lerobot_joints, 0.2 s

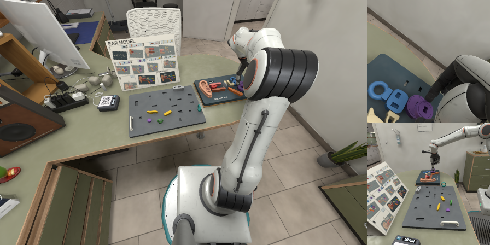R joints 10 23 86 -58 72 62, 677 -226 90, -1 1 -100, 24 -97 -1, 20, tips 21 38 177, 21 94 178, 9 63 89, -15 60 80, -31 60 72. Torso joints 297. Camera 13 155 602, 56 0 -83, 0 -100 0
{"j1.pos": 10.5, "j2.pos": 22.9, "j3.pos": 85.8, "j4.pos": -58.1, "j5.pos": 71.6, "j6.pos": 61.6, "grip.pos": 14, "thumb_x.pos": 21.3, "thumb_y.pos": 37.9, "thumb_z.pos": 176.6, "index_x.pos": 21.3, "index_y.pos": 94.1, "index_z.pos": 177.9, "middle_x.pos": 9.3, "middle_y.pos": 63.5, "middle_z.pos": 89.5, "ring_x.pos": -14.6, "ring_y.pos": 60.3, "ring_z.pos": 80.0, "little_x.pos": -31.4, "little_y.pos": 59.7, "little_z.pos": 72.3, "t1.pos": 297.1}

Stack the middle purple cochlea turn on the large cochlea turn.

{"j1.pos": 11.8, "j2.pos": 24.3, "j3.pos": 85.2, "j4.pos": -58.3, "j5.pos": 69.4, "j6.pos": 62.6, "grip.pos": 3, "thumb_x.pos": 21.6, "thumb_y.pos": 48.8, "thumb_z.pos": 174.4, "index_x.pos": 22.7, "index_y.pos": 83.9, "index_z.pos": 176.3, "middle_x.pos": 9.3, "middle_y.pos": 63.6, "middle_z.pos": 89.6, "ring_x.pos": -14.8, "ring_y.pos": 59.8, "ring_z.pos": 80.6, "little_x.pos": -30.8, "little_y.pos": 59.6, "little_z.pos": 72.1, "t1.pos": 297.1}
